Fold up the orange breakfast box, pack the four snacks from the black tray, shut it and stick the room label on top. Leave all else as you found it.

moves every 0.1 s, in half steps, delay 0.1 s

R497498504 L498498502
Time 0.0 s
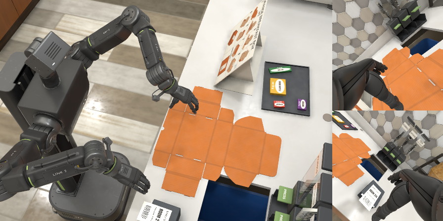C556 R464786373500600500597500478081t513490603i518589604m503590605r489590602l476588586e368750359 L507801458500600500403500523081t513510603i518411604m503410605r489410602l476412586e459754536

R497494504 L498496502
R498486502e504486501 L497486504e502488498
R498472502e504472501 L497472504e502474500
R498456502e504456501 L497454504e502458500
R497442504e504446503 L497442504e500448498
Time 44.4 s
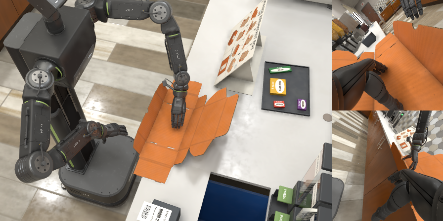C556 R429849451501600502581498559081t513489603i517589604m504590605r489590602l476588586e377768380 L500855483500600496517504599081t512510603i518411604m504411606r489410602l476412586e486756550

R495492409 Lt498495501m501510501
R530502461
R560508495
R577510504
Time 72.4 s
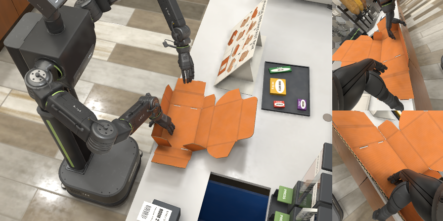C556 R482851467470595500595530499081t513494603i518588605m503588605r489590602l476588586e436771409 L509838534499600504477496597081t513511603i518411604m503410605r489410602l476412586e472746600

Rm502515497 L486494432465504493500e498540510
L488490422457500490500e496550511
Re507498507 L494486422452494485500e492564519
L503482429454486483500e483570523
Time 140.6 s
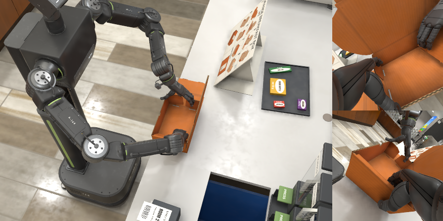C556 R500849445500600501525499597044t513516604i518571605m504573605r490580603l477569592e427787406 L501844495485597479403489520081t515532588i518390590m503389591r488389588l474395570e468797584

Ri500492500m500497500l500497500 L498500500500500500500
Rt500503500i500492500m500497500l500497500 Lt498497503
Rt500504499m500497500l500497500 Lm487499497
Rt500505499i500493499m500497500l500497500 L498500500
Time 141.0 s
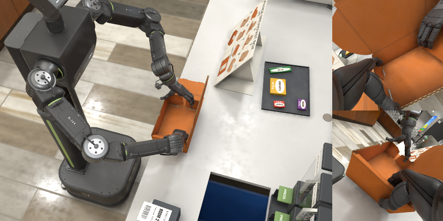C556 R500849445500600501525499597037t513518604i518567606m504569605r490580603l477565592e427787406 L501844495484597480403488520081t515531589i518390590m503389591r488389588l474395570e469797583

R498498502t500506499i500492499m500497500l500497500 Lt497497502
Rt500507499m500497500
R498498500t501509498i499492499m500497499 L498502500494500497500m487498497
R496500497t501511498i499492499m500497500l500498500 L498504500491500494500
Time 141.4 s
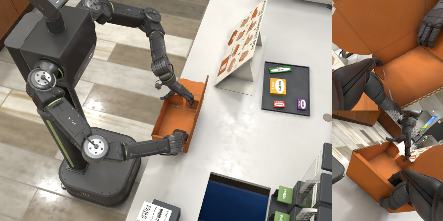C556 R500849444500600500525500597032t513520604i518563605m504566605r490580603l477562592e427787406 L501844495484597480403488520081t514531589i518390590m503390591r488389588l474395570e469797583

R497500495t501512497i499492498m500497499
R495500493t501512497i500491499m500497500l500498500 L500504500493500497500
R497500495t501513497i500491499m500497500r500499500l500498500
Rt501513497i500491499m500497500l500498500 L500506500
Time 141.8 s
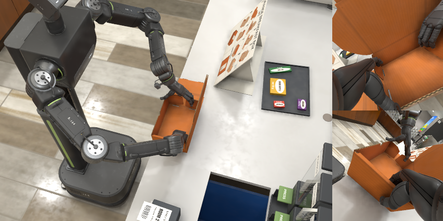C556 R500849443500600500525500597023t513525603i517559605m504562605r490580603l477560592e426787405 L501843495486596477402490520081t514531589i518390590m503390591r488389588l474395570e468797584

Rt501513496i500490497m500497499l500497500
Rt502514495i500489497m500496499r500499500l500497500 Lt498497501r522509502
Rt502515495i500488497 Lm487498497
Rt502516495r500498500
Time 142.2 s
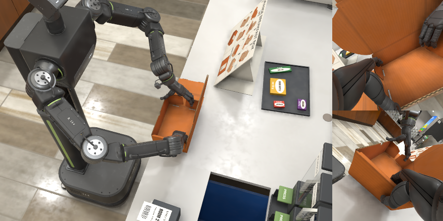C556 R500849443500600500525499597019t513527603i518558605m504558604r490579603l477557592e426787405 L501844495486596477402490520081t515531588i518390590m503389591r488389588l474395570e468797584

Rt502518494i499487497m500497500 Lt498497502
Rt502519493i499486496r500498500l500499500
Rt502521492i499485496m500496499r500498500 Lt499497502
Rt502522491i499484495m500495498r500498500l500498500
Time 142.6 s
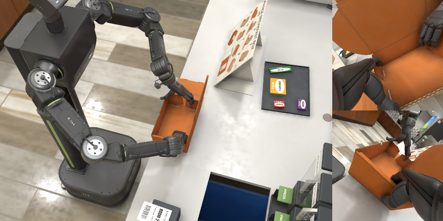C556 R500849443500600501525499597018t513527603i518557605m504558605r490577603l477556592e426787405 L501844495485596477402490520081t514532588i518390590m503389591r488389588l474395570e468797584

Rt503523490r500497500
Rt503524490i500483495r500497500 Lt500497503
Rt504525489i500483494r500497500
Rt504526488i500483494m500495498r500497500
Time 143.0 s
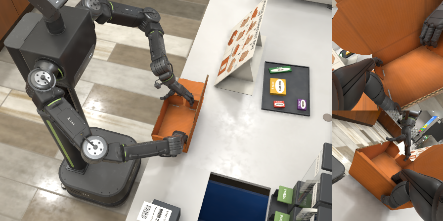C556 R500849443500600501525499597016t513528603i518556605m504556604r490573603l477554592e426787405 L501844495485596477402490520081t515531588i518390590m503389591r488389588l474395570e468797585

Rt504526488i499483494m500495499r500496499
Rt504527487r500496499
Rt504528487i499482494m500495499r500495499l500499500
Rt505529485i500482493m500495498r500495500l500498500
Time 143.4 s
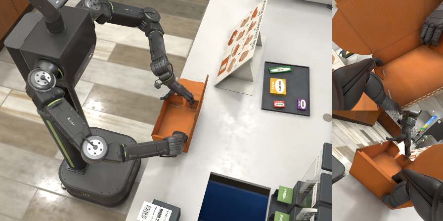C556 R500849443500600500525500597011t512530603i516553605m504554604r490568602l477554592e426787405 L501844495485596477402490520081t515531589i518390590m503389591r488389588l474395570e468797585

Rt505529484i500482493m500495498r500495500
Rt506528485i500485494m500495499r500495500l500498500 Lt499497502r522509502
Rt506529484i500484493r500496500l500498500
Rt506530483i501483493m500496499r500496500
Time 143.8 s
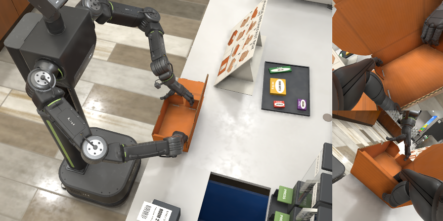C556 R500849442500600500525500597004t512533602i515549604m504550603r490562602l477551592e426787405 L501844495485596477402490520081t514531589i518390590m503389591r488389588l474395570e468797585

Rt507531481i502482492m500495498r500496499l500498500
Rt507532481i503481492r500496499
Rt508533479i502480491m500494497r500496499 Lt500497502
Rr500497500
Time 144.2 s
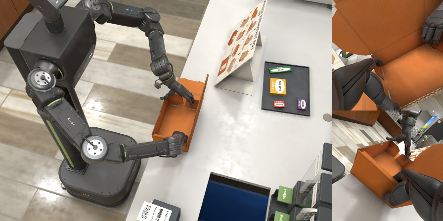C556 R500849442500600500525500597004t512533603i516549605m503550603r490557601l477550592e426787405 L501844495485596477402490520081t514531588i518390590m503389591r488389588l474395570e468797585

Rt507534477i500480490r500497500
Lt501497502
Rt507535477m501494497r500497500
hold
Lt501497503
R499500508499500496500t506530482i499482492m500495498r500498500l499500500
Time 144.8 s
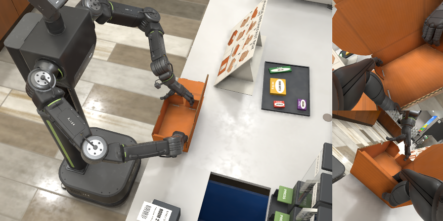C556 R500849442500600500525500597004t512533603i518549605m504550603r490553601l477550592e426787405 L501844495485596477402490520081t515532588i518390590m503389591r488389588l474395570e468797585

R497502507497500485500t505523489i499487495m500497499r500499500 Lm487499498
R495502507492500476500t503515494i500491497m500499500r500500501
R492504509492498468500t503509497i501494498m500501500 Lt500497502r522509501
R491504506490498466500t502506498i500497499r500501501l501500500
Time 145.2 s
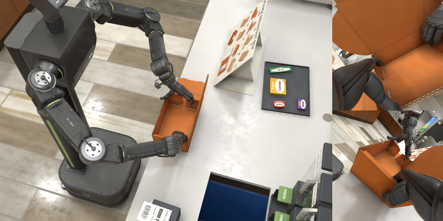C556 R500849443509600498525500597005t513532603i517549605m504550603r490552601l476550592e423788402 L501844495485596477403490520081t515531589i518390590m503389591r488389588l474395570e468797585

R491506506493498464500t502505498i500498499m500502500
R491508506493500464500t501504499m500503501
R491508506493500464500t501504499
R491508504491500464500t501503499i500499500m500502501
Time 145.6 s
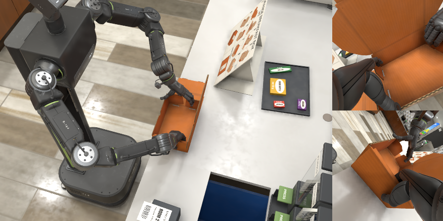C556 R500850443529596493525500597008t512530604i518549604m504552604r490552602l477550592e416789398 L501844495485596477403489520081t516531588i518390590m503389591r488389588l474395570e468797585

R491508504491500464500
R493508505494500468500 Lt499497502
R493506503496500479500t502503500i500499500e485502493
Lm487500497
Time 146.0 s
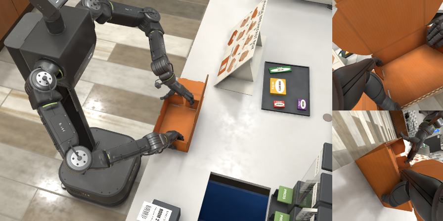C556 R499851443546588488525500597010t512529604i518549605m504554604r490552602l477550592e411790396 L501844495485596477403490520081t516532588i518390590m503389591r488389588l474395570e468797585

hold
Rt501505499l500499500
hold
Rt501504499 Lm487498497
R500504502
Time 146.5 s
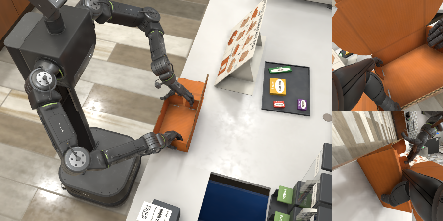C556 R499851443549587488525500597010t512529604i518549605m504554604r490552602l477549592e410790395 L501844495485596477403490520081t516532588i518390590m503390591r488389588l474395570e468797585

R500510502t502504499
R500514502 Lr522508502
R498516502
R498518502t502504499 Lt499496503
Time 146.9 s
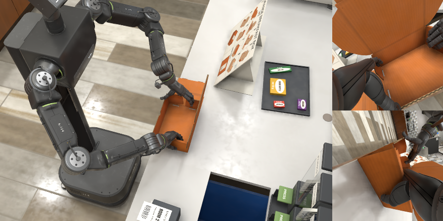C556 R499852443548587488525500597010t512528604i518549605m504554604r490552602l477549592e411790396 L501844495485596477403489520081t516532588i518390590m503390591r488389588l474395570e468797584

R498518500 Lm487498498
R498520500t501505499
R500520500 Lr522508501
R500522500 Lt498497502m487498497
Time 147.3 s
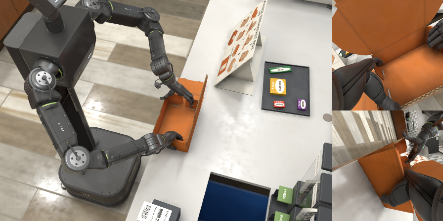C556 R499852444547587488525500597011t512528605i518548605m504554604r490552602l477549592e411790396 L501844495485596477403489520081t516531589i518390590m503389591r488389588l474395570e468797584

Lr522508500
hold
R498522498 Lt497497502m487498496
hold
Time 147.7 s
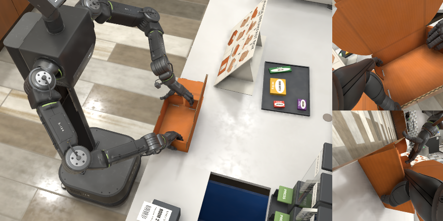C556 R499853444547587488526500597011t512528605i518548605m504554604r490552602l477549592e411791396 L501844495485596477403489520081t516531588i518390590m503390591r488390588l474395570e468797584

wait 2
R500522500
Lm487497496
Lr522507500
R498522498
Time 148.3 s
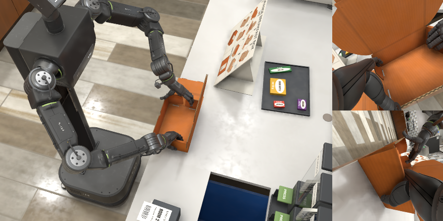C556 R499853444547588488526500597011t511527605i518548605m504554604r490552602l477549592e411791397 L500844495485596477403489520081t515531588i518390590m503390591r488389588l474395570e468797584

Lm487496496
Lt498497502
hold
R498520498t502509497i500498499m500499500
R498516498t503516495i500494498m500497500r500499500
R498514500t503521492i499491497m500496499r500498499 Lr522507501
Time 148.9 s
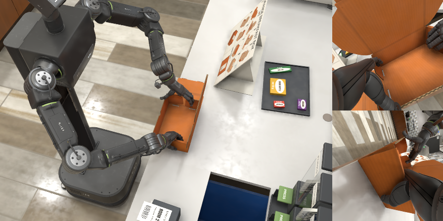C556 R499853444547588488526500597010t511528604i518548604m504553604r490552602l477549592e411791396 L500844495485596477403489520081t516531588i518390590m503389591r488389588l474395570e468797584

Rt503521492 L498504498
R494514501t503521492i499492497m500497499l500499500 L496504499497500495500m488498496
R491514502499496496500 L492504500
R487514504 L487504502
